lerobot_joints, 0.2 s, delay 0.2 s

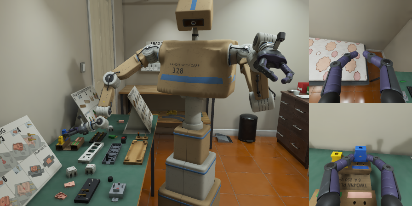R joints 45 48 -112 59 5 -70 -124, 404 -662 68, 44 -84 -30, -88 -47 0, 25, tips 0 -21 145, 0 20 146. L joints 43 21 1 117 27 -99 92, 544 447 493, 86 27 -44, 40 -89 22, 11, tips 0 14 146, 0 -14 146. Torso joints 603. Base. Camera 1310 463 587, -85 -47 -24, -49 87 0
{"right_j1.pos": 45.4, "right_j2.pos": 47.7, "right_j3.pos": -112.1, "right_j4.pos": 58.7, "right_j5.pos": 4.6, "right_j6.pos": -70.3, "right_j7.pos": -123.7, "right_grip.pos": 20, "right_thumb_x.pos": 0.0, "right_thumb_y.pos": -21.2, "right_thumb_z.pos": 145.2, "right_index_x.pos": 0.0, "right_index_y.pos": 20.1, "right_index_z.pos": 145.9, "left_j1.pos": 43.3, "left_j2.pos": 20.8, "left_j3.pos": 0.6, "left_j4.pos": 117.0, "left_j5.pos": 26.8, "left_j6.pos": -98.8, "left_j7.pos": 92.0, "left_grip.pos": 9, "left_thumb_x.pos": 0.0, "left_thumb_y.pos": 13.7, "left_thumb_z.pos": 145.7, "left_index_x.pos": 0.0, "left_index_y.pos": -13.9, "left_index_z.pos": 146.2, "t1.pos": 603.4, "forward.pos": 0.0, "left.pos": 0.0, "turn_left.pos": 0.0}

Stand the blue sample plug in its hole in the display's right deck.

{"right_j1.pos": 44.8, "right_j2.pos": 47.0, "right_j3.pos": -112.0, "right_j4.pos": 57.4, "right_j5.pos": 4.6, "right_j6.pos": -69.8, "right_j7.pos": -123.3, "right_grip.pos": 8, "right_thumb_x.pos": 0.0, "right_thumb_y.pos": -1.4, "right_thumb_z.pos": 137.4, "right_index_x.pos": 0.0, "right_index_y.pos": -9.8, "right_index_z.pos": 132.6, "left_j1.pos": 43.3, "left_j2.pos": 20.8, "left_j3.pos": 0.6, "left_j4.pos": 117.0, "left_j5.pos": 26.8, "left_j6.pos": -98.8, "left_j7.pos": 92.0, "left_grip.pos": 9, "left_thumb_x.pos": 0.0, "left_thumb_y.pos": 13.2, "left_thumb_z.pos": 145.5, "left_index_x.pos": 0.0, "left_index_y.pos": -14.0, "left_index_z.pos": 146.1, "t1.pos": 603.4, "forward.pos": 0.0, "left.pos": 0.0, "turn_left.pos": 0.0}
